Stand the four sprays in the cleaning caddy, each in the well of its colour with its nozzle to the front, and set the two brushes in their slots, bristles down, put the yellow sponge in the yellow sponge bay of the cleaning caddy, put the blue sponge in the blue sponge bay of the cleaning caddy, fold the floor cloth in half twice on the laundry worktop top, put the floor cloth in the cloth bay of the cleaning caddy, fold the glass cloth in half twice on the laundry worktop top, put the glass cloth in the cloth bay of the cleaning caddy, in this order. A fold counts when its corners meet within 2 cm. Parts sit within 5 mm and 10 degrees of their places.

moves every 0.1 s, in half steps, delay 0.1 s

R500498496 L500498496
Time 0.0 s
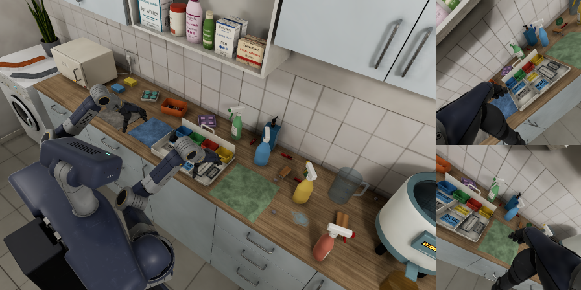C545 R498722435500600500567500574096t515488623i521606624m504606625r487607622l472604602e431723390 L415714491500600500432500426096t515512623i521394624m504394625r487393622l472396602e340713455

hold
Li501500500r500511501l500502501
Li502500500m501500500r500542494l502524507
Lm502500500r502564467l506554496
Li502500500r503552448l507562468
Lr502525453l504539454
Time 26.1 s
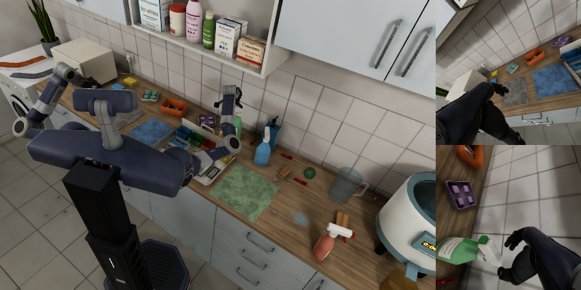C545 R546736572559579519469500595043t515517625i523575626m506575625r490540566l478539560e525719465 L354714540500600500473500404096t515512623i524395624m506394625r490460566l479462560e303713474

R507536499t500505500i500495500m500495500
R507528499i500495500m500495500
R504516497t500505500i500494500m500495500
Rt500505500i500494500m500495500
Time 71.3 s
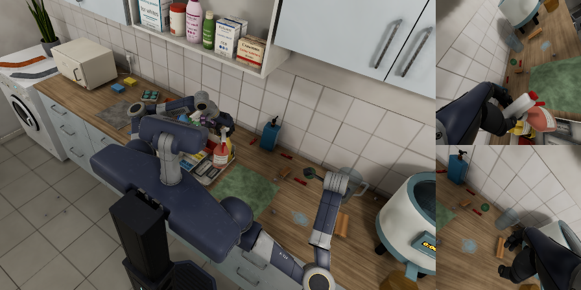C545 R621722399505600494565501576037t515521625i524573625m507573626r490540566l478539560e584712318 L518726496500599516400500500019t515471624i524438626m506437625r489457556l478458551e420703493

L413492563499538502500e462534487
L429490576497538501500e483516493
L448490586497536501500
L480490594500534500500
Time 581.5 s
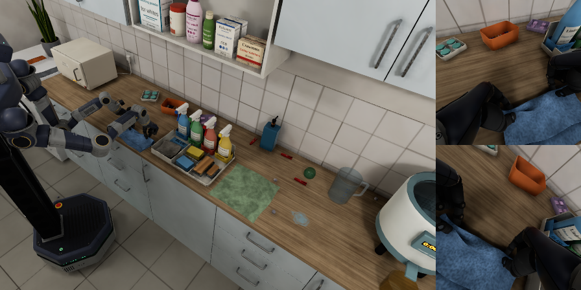C545 R411793556482595476556530577000t515538623i516555624m507545562r490542556l478542551e375734474 L382793575522584450444470423000t516464624i517445625m507455563r490457556l478458551e291776546

R507498513500500500500 L507498513
R500498500
hold
R499498497501500498500
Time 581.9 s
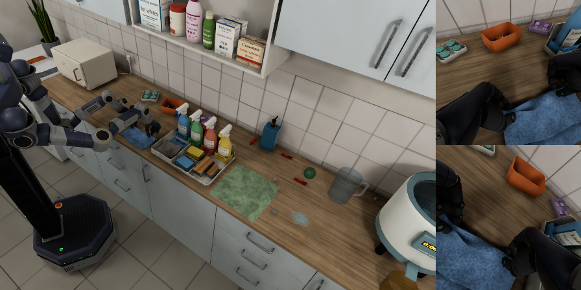C545 R413793559482595476556530577000t515538623i516555624m507545562r490542556l478542551e375732480 L384793578522584451444470423000t516464624i517445625m507455563r490457556l478458551e295774547

hold
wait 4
R499500497
hold
hold
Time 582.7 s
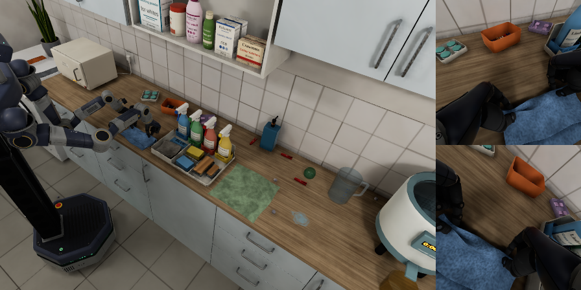C545 R414793559482595476556530577000t515538623i516555624m507545562r490542556l478542551e375732480 L384793577522584451444470423000t516464624i517445625m507455563r490457556l478458551e295774546

R494496495 L496496495
R491496491t501505498i501496499m500500502r500500501l500499501 L493496492t500493498i501508497m500500501r500501501l500500501
R494496490t501496500i500505501m500500504r500499504l501498503 L493496492t499502499i499497499m500500502r500500504l501502503
R493496492t500488501i499512502m500498508r500498508l501498507 L492496494t499510500i498488500m500501506r500501506l501502505
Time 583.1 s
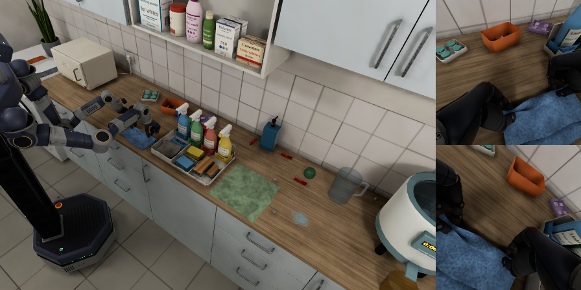C545 R413793558482595476556530577000t515538623i516555624m507545563r490542556l478542551e375733479 L384792577522584451444470423000t516464624i517445625m507455563r490457556l478458551e295774546

R493496492t500486501i498514501m500499506r500499505l500499504 L492496494t499512500i498486500m500501510r500502508l501502507
R492496494 L495496493t499511501i498487500
R494498495t500495500i499504500m500500502r500500502l500500502 L497496494t499505500i499495500
R496498495t500499500m500500502e504492497 L496498495t500501500r500500502l500500502
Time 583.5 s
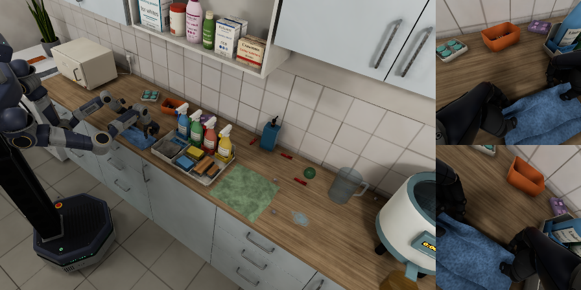C545 R412792556482596476556530577015t515525624i515568625m507544570r490541563l478540557e375733476 L383792575522584451444470423016t515475624i515431625m507456572r490459564l479461558e293775546

Re504492502
Rm500500502r500500502l501500501 Li500501500
Rm500500502 L498498499
R496498498
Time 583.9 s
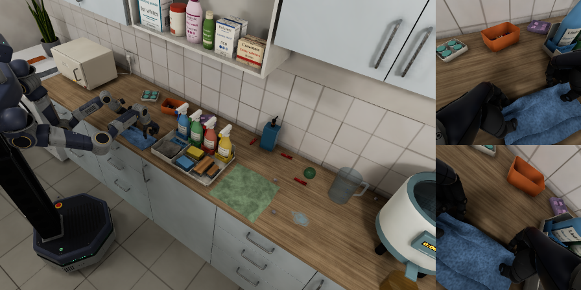C545 R412792556482595476556530577017t515524624i515570625m507543572r490541565l479539559e376732476 L382792575522584451444470423018t515476624i515430625m507456574r490459566l479461560e293775546

Rm499500502l500500501
hold
R498496499t500496500i500504500 Lt500506500i500495500
R499482502 L504494509t500513500i500488500
R498470504501500498500i500503500 L510486516
R483468493509500491500 L511472517
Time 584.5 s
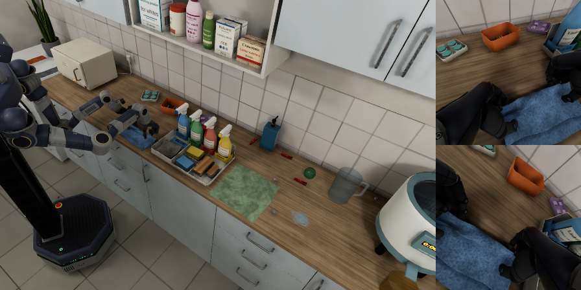C545 R412791556482595476556530577021t515522624i515572625m506543575r490541566l478539560e376732476 L383791576522584451444470423025t515481624i515425625m507456574r490459566l479461560e294775546

R463474481520500483500 L504462513503500499500
R442488468530498477500 L485458508515502501500
R435502464534498477500e475560392 L464460504529502504500
R445516471527500483500e469552421 L448472500538504504500
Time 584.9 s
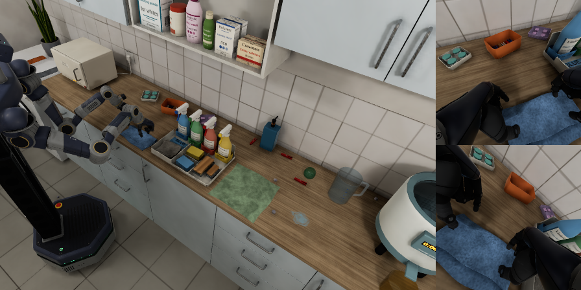C545 R405786553494599489559512580022t515521624i515573625m506543575r490541566l478539560e376737461 L383784579522587455444473422036t515489624i515418625m507456574r490459566l479461560e298773547

R461528484515500490500 L442482499543506504500
R478530495 L451490499538504504500
R491526500 L464494499528502503500
R498522499 L480496499515502501500
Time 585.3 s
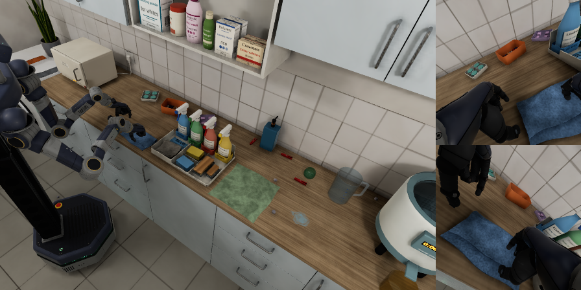C545 R397791550503600503559496581023t515520624i515573625m506543575r490541566l478539560e370746449 L372780580518597482442496419037t515489624i515418625m507456574r490459566l479461560e288777547

R498518499
hold
hold
R498500499
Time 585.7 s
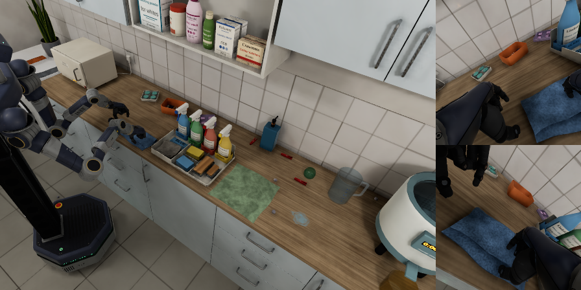C545 R397795550503600503559496581022t515521624i515573625m506543575r490541566l478539560e369748449 L370779580518598489441501419037t515489624i515418625m507456574r490459566l479461560e285778547

hold
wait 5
R500502504t500505500i500495500
R503502508
R505500507
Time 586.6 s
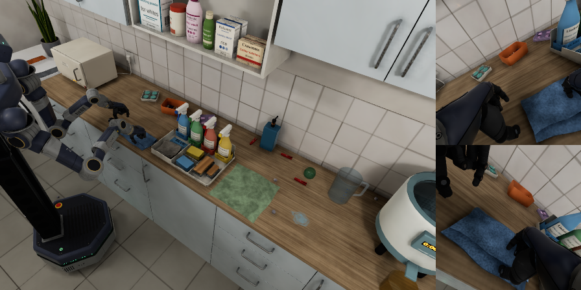C545 R397795550503600503559496581020t515522624i515571625m506543574r490541566l478539560e369748449 L370779580518598488441501419037t515489624i515418625m507456574r490459566l479461560e285778547

R503500506t500504500i500496500
R502500505i500496500
R502500505t500503500
R502500505t500504500i500496500
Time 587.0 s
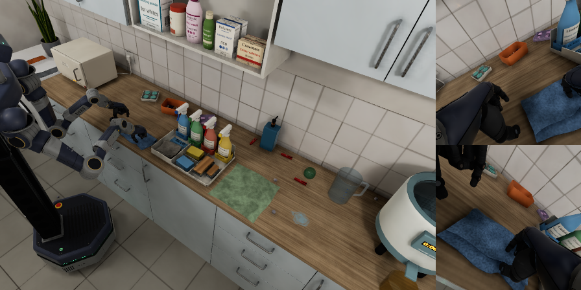C545 R398795551503600503559496581013t515526624i516565625m506543574r490541566l478539560e369748451 L370779580518598488441501419037t515489624i515418625m507456574r490459566l479461560e285778547

R502500505t500504500i500496500
R502502505t500505500
R502502505t500505500i500496500
R502502505t500506500
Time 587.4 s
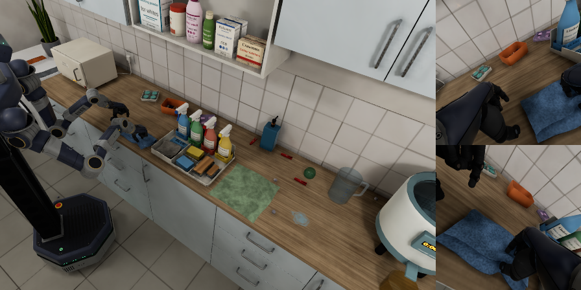C545 R399795552503600503559496581010t515528625i516562625m506543574r490541566l478539560e370747452 L370779580518598488441501419037t515489624i515418625m507456574r490459566l479461560e285778547

Rt500507499i500496500
Rt500503499i500495500
hold
Rt501506499i501497499
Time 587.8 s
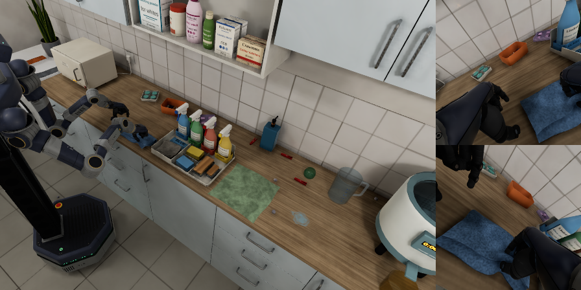C545 R399795553503600503559496581008t515528625i516560626m506543575r490541566l478539560e370747453 L370779580518598488441501419037t515489624i515418625m507456574r490459566l479461560e285778547

Rt501512497i501493497m500500498r500500499l501500499
Rt502517496i502488496m501500497r500500497l501500497
Rt502517495i502488496
Rm500500497r500500497
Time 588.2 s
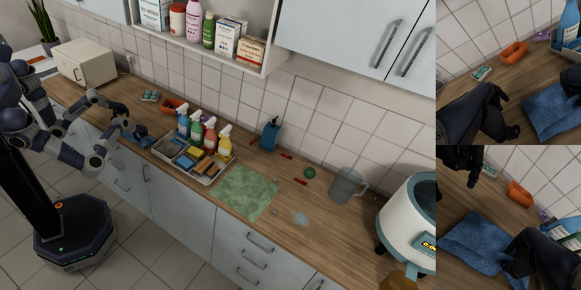C545 R400795553503600503559496581000t514534624i516554624m506544572r490541564l479539558e370747453 L370779580518598488441501419037t515489624i515418625m507456574r490459566l479461560e285778547

Rm500500497r500500497l501500498
Rt502511497m500500497l501500498
Rl500500498
R496502498499500502500t502509498i501494498
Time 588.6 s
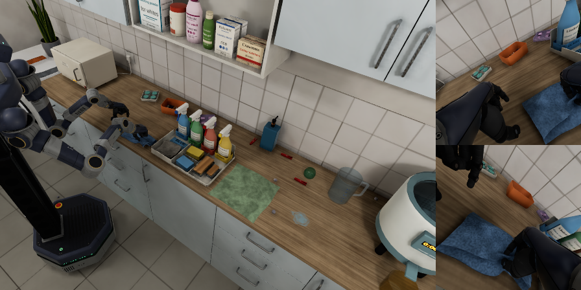C545 R400795553503600503559496581000t514536624i517554624m507544569r490541561l479540555e370747453 L370779580518598488441501419037t515489624i515418625m507456574r490459566l479461560e285778547

R496500498493500505500t501502499i500501499m500500502r500500502l500500502
R496498498489500508500t501495501i499508501m500500505r500499503l500500503
R496498498485500510500t500493501i498510501m500500505l500500503
R496496498485498510500t500492501i498510502m500500502r500500502
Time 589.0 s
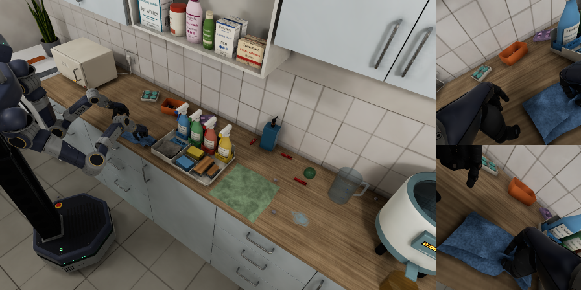C545 R399795553498600497559503581002t515534624i516558624m507543572r490540563l479539557e371745454 L370779580518598488441501419037t515489624i515418625m507456574r490459566l479461560e285778547

R496496498486498509500t500495500i498508501m500500501r500500502l500500502
R496496498493500505500t501498500i499507501
Rr500500502
Rt500501500
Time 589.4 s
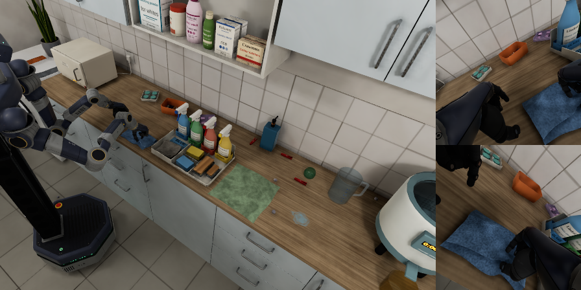C545 R399794552493599489558513580011t515528624i515566625m507544574r490540565l478539559e373742459 L370779580518598488441501419037t515489624i515418625m507456574r490459566l479461560e285778547

hold
hold
R497500501497500501500t500501500i500502500
R501500503493500505500t500505500i500495500
R503500506489500508500
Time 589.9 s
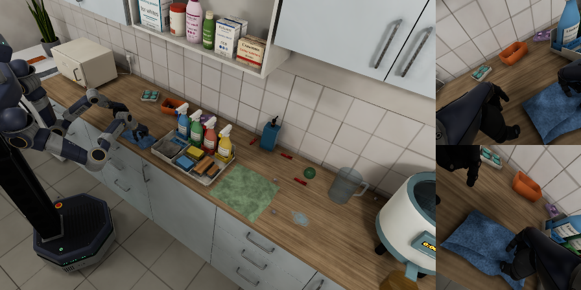C545 R399794552492599489558514580011t515529624i515567626m507544574r490540566l478539559e373742459 L370779580518598488441501419037t515489624i515418625m507456574r490459566l479461560e285778547

R503500506486500509500t500505500
R502500505486500509500t500505500i501494500e509476534
R502500505489500508500i501494500
R502500505489500508500t500505500i501494500
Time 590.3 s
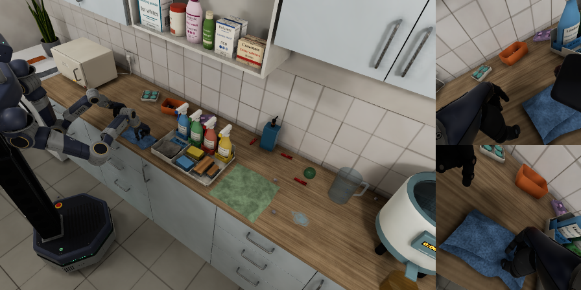C545 R399794553486597480557525579003t515534625i515561626m507544574r490540566l478539559e375737466 L370779580518598488441501419037t515489624i515418625m507456574r490459566l479461560e285778547

R500500504490500506500t500505500i501494500
R501500503493500505500t500505500i501494500
R499500502496500503500t500507499i501493499
Rt500509499i501492498
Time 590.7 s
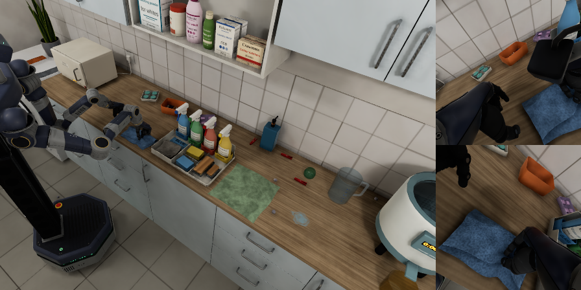C545 R400794554481594473555533577000t515537625i516556626m507544574r490540566l478539559e376735471 L370779580518598488441501419037t515489624i515418625m507456574r490459566l479461560e285778547

Rt500507498i501495498
Rt501512496i502489496m500500499r500501498l501500499
Rt501517494i502484494m500500497r500500497l501500497
Rt501518494i502482494
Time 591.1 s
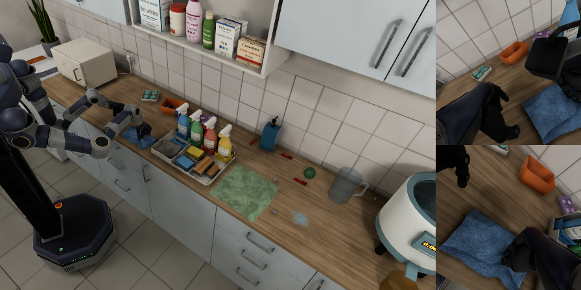C545 R400794554481594473555534576000t515538626i517555626m507544574r490540566l479539559e376735472 L370779580518598488441501419037t515489624i515418625m507456574r490459566l479461560e285778547

Rm500500497r500500497
Ri503483494m500500497r500500497l500500498
Rm500500497l500500498
Rm500500497r500500497l500501498
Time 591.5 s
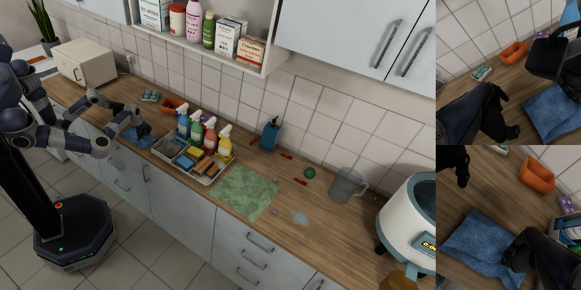C545 R400794554481594473555533576000t515537626i516553626m507544570r490540562l479540556e376735472 L370779580518598488441501419037t515489624i515418625m507456574r490459566l479461560e285778547

R497496496501500498500m500500497l501501498
R496492495504500497500m500500497r500501497l500501498
R493490492506500497500m500500497l500501498
R492488489507500495500m500500497r500501498l500500498
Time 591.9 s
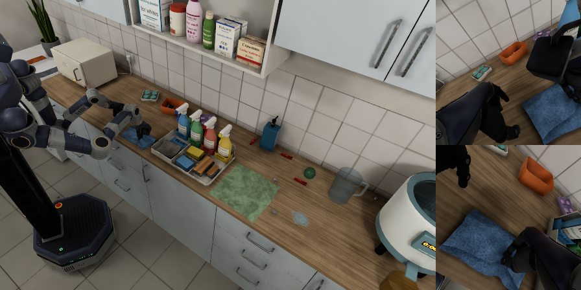C545 R400793554481595473556533577000t515537626i516552626m507544567r490540560l479540554e376735471 L370779580518598488441501419037t515489624i515418625m507456574r490459566l479461560e285778547

R491492486508500493500m500501498r500501498l500501498
R490496484510500494500
R490496484510500494500m500501499r499501499
R491498486507500495500r499501499
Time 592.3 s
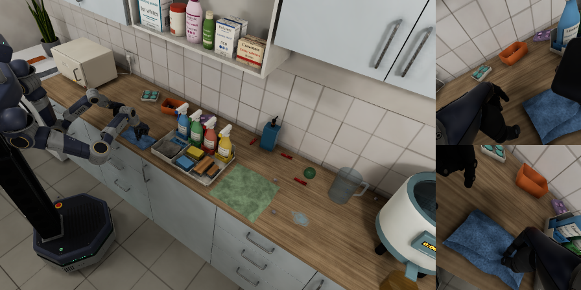C545 R399792552485597479557526578000t515538626i516552626m507544563r490541557l478541551e376737464 L370779580518598488441501419037t515489624i515418625m507456574r490459566l479461560e285778547

R493498492r499502499
R495498497501500498500
hold
hold
